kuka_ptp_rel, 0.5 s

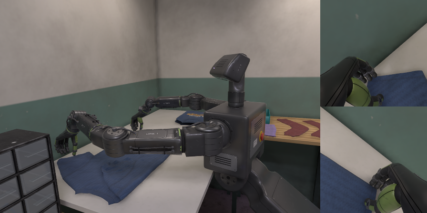R joints 94 14 -96 43 -96 54 -159, 722 -118 27, 1 0 -100, 98 20 1, 30, tips 15 24 125, 21 70 125, 4 69 126, -13 70 122, -27 72 109. L joints 88 38 -76 49 68 -61 19, 708 370 50, 5 1 -100, -99 -12 -5, 40, tips 15 -19 124, 21 -74 125, 4 -74 125, -13 -75 122, -28 -77 109. Torso joints 223. Base. Camera -255 846 461, 61 -77 -20, -79 -62 -4

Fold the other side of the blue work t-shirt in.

R: PTP_REL {A1 -0.74, A2 0.30, A3 -0.29, A4 0.66, A5 -0.65, A6 -1.22, A7 0.19}
R: GRIP(30.2)
L: PTP_REL {A1 -1.07, A2 -4.50, A3 0.34, A4 -9.78, A5 0.57, A6 0.66, A7 -2.71}
